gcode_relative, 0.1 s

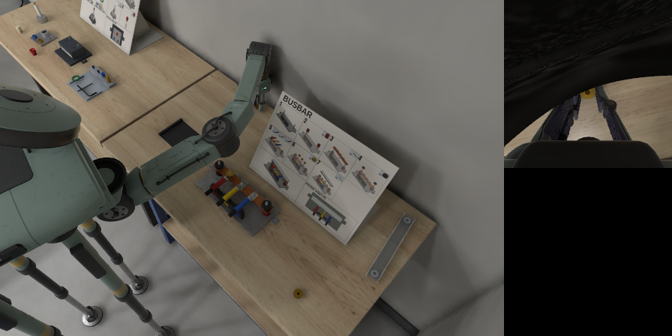R 861 157 23, 0 0 -100, -15 -99 0, 25. Base. Camera 241 -697 1086, 33 47 -82, 82 -57 0

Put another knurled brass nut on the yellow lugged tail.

G91 G1 X0.0 Y0.0 Z4.4 A0.0 B0.0 C0.0 S13.7
